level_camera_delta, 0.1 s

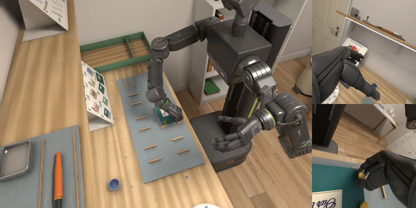R 39 901 656, 0 100 0, 96 0 -29, 13, tips 13 25 104, 21 51 106, 5 52 105, -8 34 54, -18 33 49. L 146 536 339, -85 41 32, 39 8 92, 81, tips 13 10 103, 18 -89 104, 3 -90 105, -11 -90 102, -24 -88 86. Base. Camera 946, -6 76 64, 100 7 0

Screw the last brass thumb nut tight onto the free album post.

R500500500500519500487t500510498i499493498m500495498r500500498l501500498 L500500500500500500500t500500500r500500500 B500500500
